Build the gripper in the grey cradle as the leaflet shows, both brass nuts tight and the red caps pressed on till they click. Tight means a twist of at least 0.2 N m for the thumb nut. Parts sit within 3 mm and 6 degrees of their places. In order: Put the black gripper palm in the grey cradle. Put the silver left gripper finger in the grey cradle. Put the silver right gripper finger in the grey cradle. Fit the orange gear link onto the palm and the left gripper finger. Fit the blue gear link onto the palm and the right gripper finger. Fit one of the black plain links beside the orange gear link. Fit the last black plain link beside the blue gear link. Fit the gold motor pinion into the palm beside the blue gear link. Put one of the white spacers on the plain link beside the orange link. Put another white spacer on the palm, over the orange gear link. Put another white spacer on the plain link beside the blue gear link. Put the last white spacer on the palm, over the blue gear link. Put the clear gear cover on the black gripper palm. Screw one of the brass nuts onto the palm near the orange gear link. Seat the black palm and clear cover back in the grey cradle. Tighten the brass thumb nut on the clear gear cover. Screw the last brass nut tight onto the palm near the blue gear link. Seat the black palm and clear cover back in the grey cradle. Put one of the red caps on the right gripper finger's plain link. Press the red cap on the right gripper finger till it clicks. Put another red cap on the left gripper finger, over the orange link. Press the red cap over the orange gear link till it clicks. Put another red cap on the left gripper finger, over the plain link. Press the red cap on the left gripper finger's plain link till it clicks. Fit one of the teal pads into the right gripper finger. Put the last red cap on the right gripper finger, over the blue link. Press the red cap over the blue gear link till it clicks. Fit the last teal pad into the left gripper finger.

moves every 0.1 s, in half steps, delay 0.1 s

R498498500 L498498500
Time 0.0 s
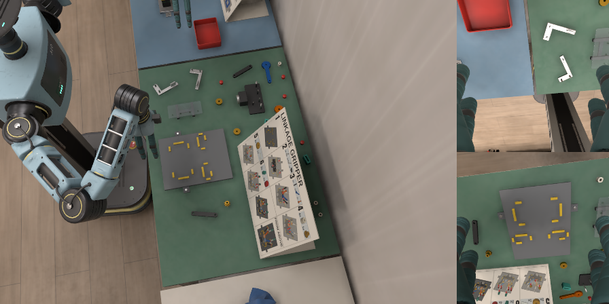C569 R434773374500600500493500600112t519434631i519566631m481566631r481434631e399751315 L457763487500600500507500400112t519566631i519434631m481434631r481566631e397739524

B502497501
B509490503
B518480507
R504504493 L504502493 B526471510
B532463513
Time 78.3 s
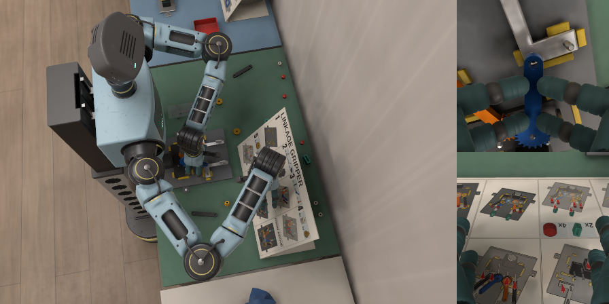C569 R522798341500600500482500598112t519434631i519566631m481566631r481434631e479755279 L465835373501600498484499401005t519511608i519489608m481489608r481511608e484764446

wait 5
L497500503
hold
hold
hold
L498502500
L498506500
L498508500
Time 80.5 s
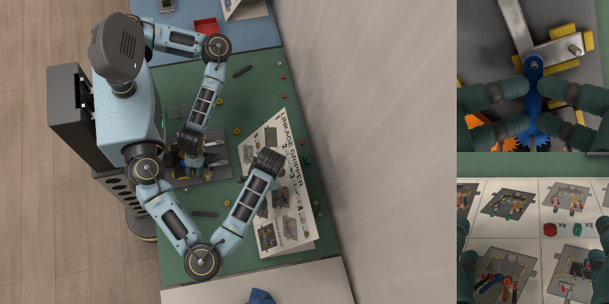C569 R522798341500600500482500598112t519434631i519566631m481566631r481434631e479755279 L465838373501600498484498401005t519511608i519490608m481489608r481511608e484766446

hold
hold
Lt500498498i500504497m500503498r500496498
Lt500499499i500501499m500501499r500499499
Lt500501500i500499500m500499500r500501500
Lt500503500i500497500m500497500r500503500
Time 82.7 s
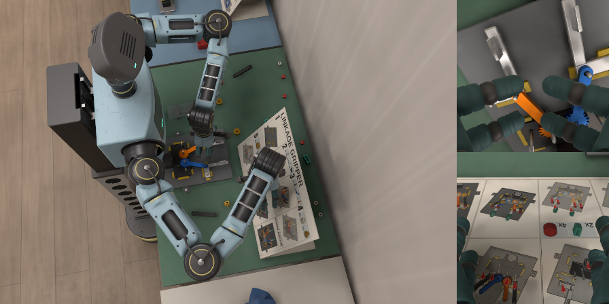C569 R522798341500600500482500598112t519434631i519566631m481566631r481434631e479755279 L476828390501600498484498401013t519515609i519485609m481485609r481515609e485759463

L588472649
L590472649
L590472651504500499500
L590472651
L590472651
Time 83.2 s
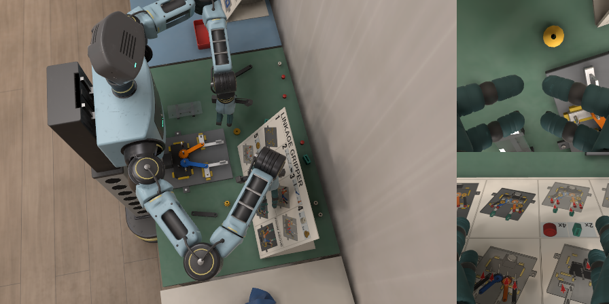C569 R522798341500600500482500598112t519434631i519566631m481566631r481434631e479754279 L494823419501600498484498401013t519515609i519485609m481485609r481515609e474752490

L590472651
L590474649
L581476637
L571478621
L553482592
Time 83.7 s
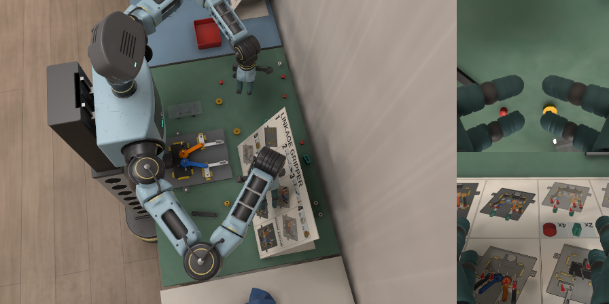C569 R522798341500600500482500598112t519434631i519566631m481566631r481434631e479754279 L512817447501600498484499401013t519515609i519485609m481485609r481515609e462749503

L536488563
L521492536
L509496518502500500500
hold
hold
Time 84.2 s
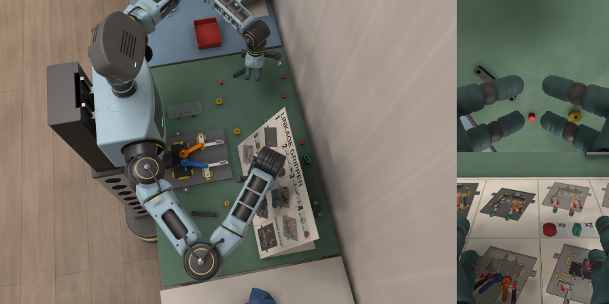C569 R522798341500600500482500598112t519434631i519566631m481566631r481434631e479754279 L518816457501600499484499401013t519515609i519485609m481485609r481515609e459749506

hold
hold
B497498500
B487490500
B474481499
B464474499
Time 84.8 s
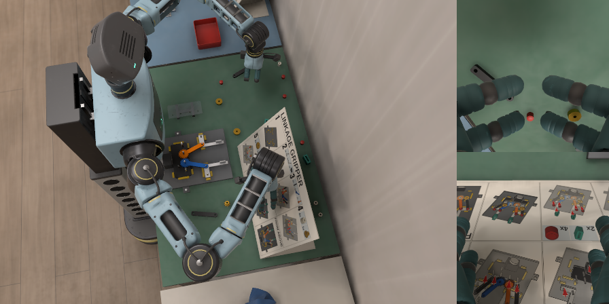C569 R520798339499600499482501598112t519434631i519566631m481566631r481434631e477754277 L516817456501600499484499401013t519515609i519485609m481485609r481515609e457749504

B459470498
B459471498
B466476499
B478484500
hold
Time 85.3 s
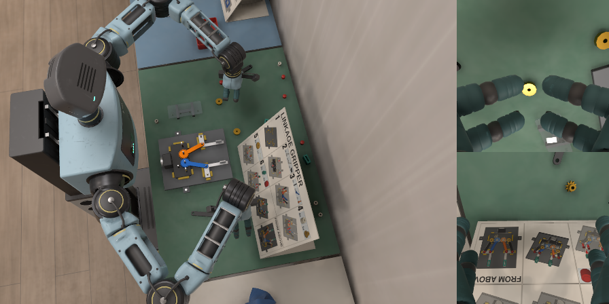C569 R501798318500600500482500598112t519434631i519566631m481566631r481434631e459754259 L498815435502600500483500401013t519515609i519485609m481485609r481515609e440749485

hold
hold
hold
hold
hold
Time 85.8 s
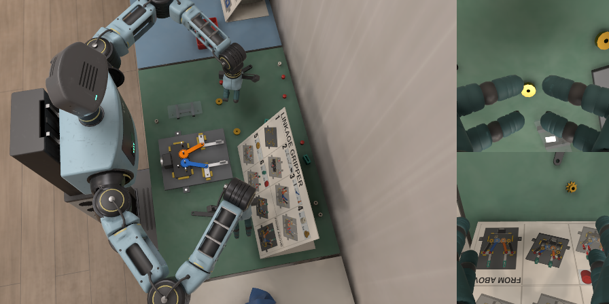C569 R502798319500600500482500598112t519434631i519566631m481566631r481434631e457755257 L498816436501600499483499401013t519515609i519485609m481485609r481515609e439749484

hold
hold
hold
hold
hold
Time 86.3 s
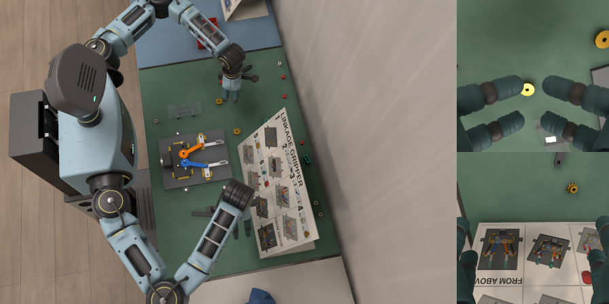C569 R501798318500600500482500598112t519434631i519566631m481566631r481434631e457754257 L498816435501600499484500401013t519515609i519485609m481485609r481515609e438749484

L501504512500492500500t500503500i500497500m500497500r500503500
L506510532500482500500
L516524564500464500500t500503500
L523536595500448500500
L532548630500432500500
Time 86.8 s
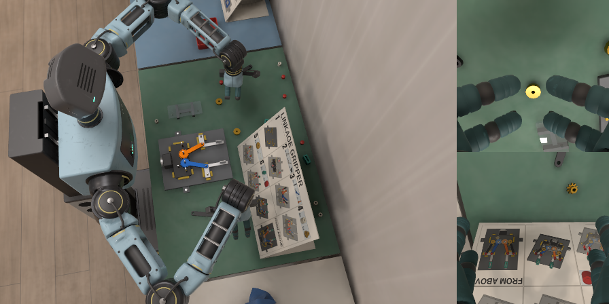C569 R501798318500600500482500598112t519434631i519566631m481566631r481434631e457754257 L500818441501600499495500400019t519518609i519483609m481482609r481517609e437749484

L537554652500426500500
L536556656502424501500
L533552642502428501500
L525544611502440500500
L517536578502456500500
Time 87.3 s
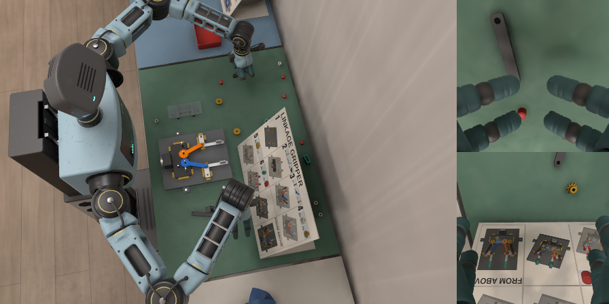C569 R501798318500600500482500598112t519434631i519566631m481566631r481434631e457754257 L507828469499600499543500410020t519518609i519482609m481482609r481518609e434754486

L509522545501474498500
hold
hold
L499500502502498500500
hold
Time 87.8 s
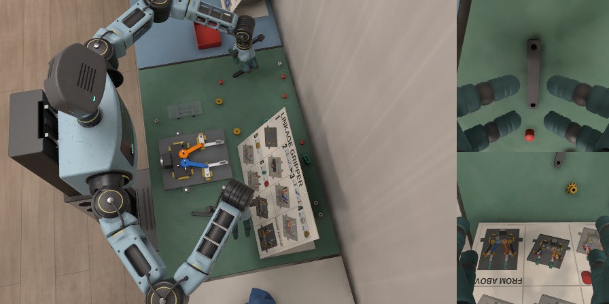C569 R501798318500600500482500598112t519434631i519566631m481566631r481434631e457754257 L509832477500600500556500417020t519518609i519482609m481482609r481518609e435756486

hold
L500508498
L500518498
L500532498
L500542500
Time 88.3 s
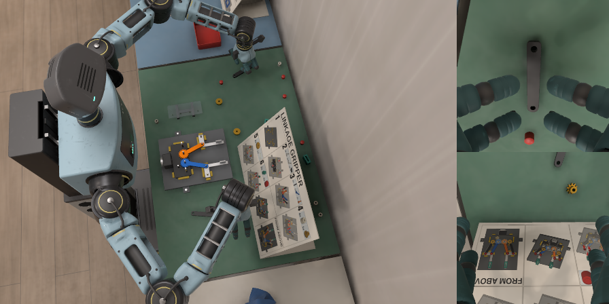C569 R501798318500600500482500598112t519434631i519566631m481566631r481434631e457754257 L509834477500600500556500417020t519518609i519482609m481482609r481518609e436757485

L500544500
L500540500
L498532499
L498524499
L498518499
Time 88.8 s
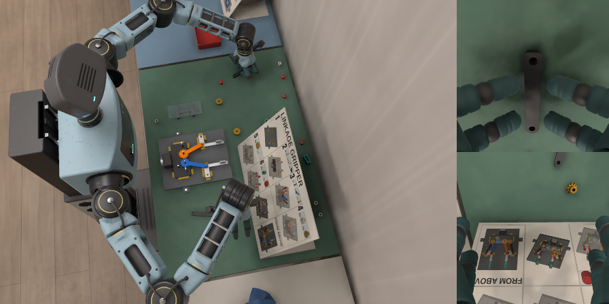C569 R501798318500600500482500598112t519434631i519566631m481566631r481434631e457754257 L509842477500600500556500417020t519518609i519482609m481482609r481518609e437760483

L498514499
hold
L498502500
hold
hold
Lt500495500i500505500m500505500r500495500
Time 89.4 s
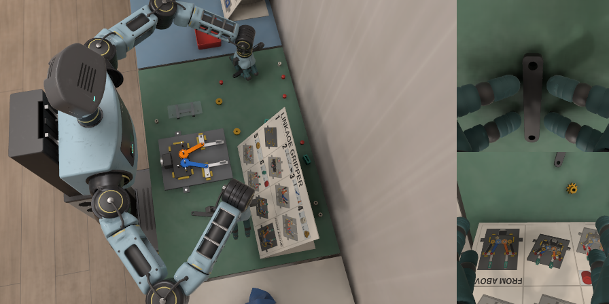C569 R501798318500600500482500598112t519434631i519566631m481566631r481434631e457754257 L509844476500600500556500417020t519518609i519482609m481482609r481518609e438761483

hold
Lt500495500i500505500m500505500
Lt500495500i500505500m500505500r500495500
Lt500499500i500501500m500501500r500495500
Lt500499499i500502499m500502499r500498499
Lt500498498i500504497m500504497r500497497
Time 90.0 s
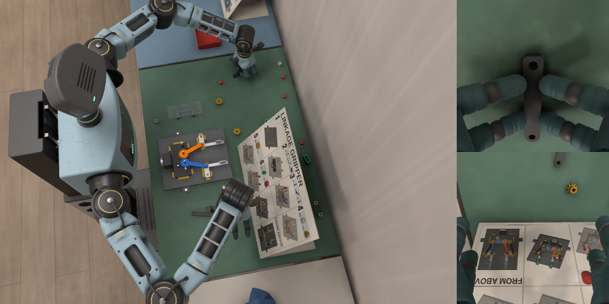C569 R501798318500600500482500598112t519434631i519566631m481566631r481434631e457754257 L509844477500600500556500417009t519512609i519487610m481487610r481512609e438761483

Li500504497
Lr500498498
Li500503499m500503499r500498500
Lt500498499i500503498m500503498r500497498
Li500504498m500504498r500496498
Lt500497499
Li500505497m500505497r500495497
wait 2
L498490500
L498474500
L498442500e494472510
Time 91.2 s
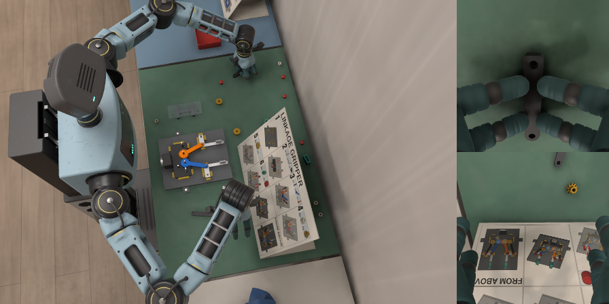C569 R501798318500600500482500598112t519434631i519566631m481566631r481434631e457754257 L509844477500600500556500417005t519511608i519489608m481489608r481511608e438761483

L495416497500502500500e489462513
L492410494500508500500e487458514
L488418484500520500500
L477442464500548500500
L463466443500578500500
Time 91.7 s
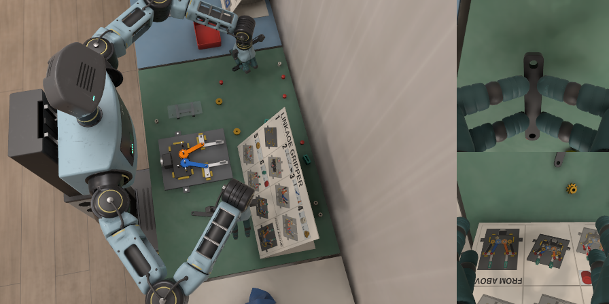C569 R501798318500600500482500598112t519434631i519566631m481566631r481434631e457754257 L509831476500600500554500416005t519511608i519490608m481489608r481511608e435755486

L444484415500608500500
L431492393500626500500
L421496377500636502500
L414498369499640502500
L412500367499642502500e502498500
